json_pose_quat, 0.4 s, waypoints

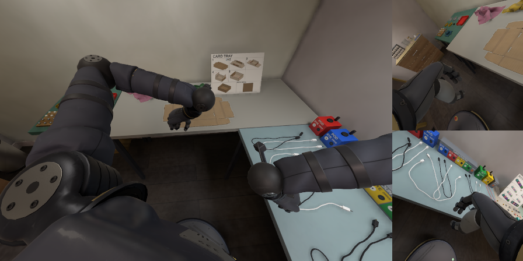R 358 -120 152, 5 2 -100, 43 -90 0, 25, tips 15 27 125, 23 67 125, 6 67 125, -10 40 67, -21 39 60. L 420 300 204, 5 1 -100, 18 -98 0, 24, tips 15 -27 124, 23 -66 125, 6 -67 125, -10 -40 66, -21 -39 60. Base. Head 31 49. Camera 117 41 641, 56 33 -76, 51 -86 0
{"right": {"position": [0.358, -0.120, 0.152], "rotation": [0.005, -0.975, -0.221, -0.026], "gripper": 0.025, "thumb": [0.015, 0.027, 0.125], "index": [0.023, 0.067, 0.125], "middle": [0.006, 0.067, 0.125], "ring": [-0.010, 0.040, 0.067], "little": [-0.021, 0.039, 0.060]}, "left": {"position": [0.420, 0.300, 0.204], "rotation": [0.002, -0.996, -0.090, -0.025], "gripper": 0.024, "thumb": [0.015, -0.027, 0.124], "index": [0.023, -0.066, 0.125], "middle": [0.006, -0.067, 0.125], "ring": [-0.010, -0.040, 0.066], "little": [-0.021, -0.039, 0.060]}, "base": [0.000, 0.000, 0.000], "head": [0.540, 0.860]}

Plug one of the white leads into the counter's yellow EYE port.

{"right": {"position": [0.358, -0.121, 0.152], "rotation": [0.005, -0.976, -0.217, -0.026], "thumb": [0.015, 0.026, 0.125], "index": [0.023, 0.066, 0.125], "ring": [-0.010, 0.040, 0.066], "little": [-0.021, 0.039, 0.059]}, "left": {"position": [0.421, 0.300, 0.205], "rotation": [0.001, -0.996, -0.086, -0.027], "gripper": 0.025, "index": [0.024, -0.067, 0.125], "little": [-0.021, -0.038, 0.060]}, "base": [0.032, -0.001, -0.074]}
